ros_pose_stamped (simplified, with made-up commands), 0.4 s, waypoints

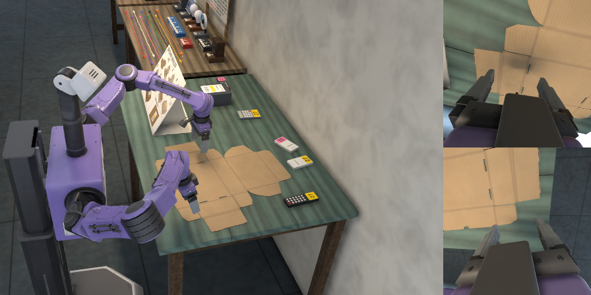R 419 -108 112, 26 11 -96, 25 -97 -4, 80. L 527 274 84, -1 3 -100, 19 -98 -3, 94. Base. Camera 177 -1279 1229, 23 78 -59, 97 -23 7
right_pose: {position: {x: 0.4188, y: -0.1078, z: 0.1125}, orientation: {x: -0.982, y: -0.124, z: -0.138, w: 0.039}}
right_gripper: {position: 0.0800}
left_pose: {position: {x: 0.5274, y: 0.2737, z: 0.0837}, orientation: {x: -0.995, y: -0.094, z: 0.003, w: 0.013}}
left_gripper: {position: 0.0940}
base: {forward: 0.0000, left: 0.0000, turn_left: 0.000}

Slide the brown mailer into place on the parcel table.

right_pose: {position: {x: 0.4515, y: 0.0616, z: 0.1059}, orientation: {x: -0.920, y: -0.255, z: -0.284, w: 0.092}}
left_pose: {position: {x: 0.5274, y: 0.2739, z: 0.0835}, orientation: {x: -0.995, y: -0.094, z: 0.003, w: 0.013}}
